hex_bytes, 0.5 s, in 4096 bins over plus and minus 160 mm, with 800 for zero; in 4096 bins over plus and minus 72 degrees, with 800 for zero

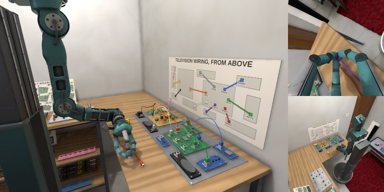R -90 425 565, 29 63 -72, -23 78 59, 8, tips 0 -6 152, 13 8 152, -13 7 151. Base. Camera 1294, -1 28 96, 100 5 0

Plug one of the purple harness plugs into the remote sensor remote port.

7A540D3408148247E3DDA800800800800800800800800800800800800
